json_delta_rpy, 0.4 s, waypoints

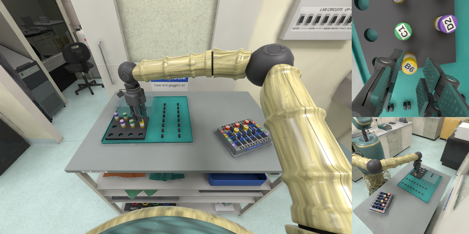R 614 298 98, 0 0 -100, 97 -25 0, 29. Head 11 42. Camera 133 16 554, 73 14 -66, 19 -98 0

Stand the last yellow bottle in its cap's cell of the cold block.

{"arm": {"position": {"x": 0.0, "y": -1.7, "z": -25.5}}, "head": {"pan": 0.1, "tilt": 0.0}}
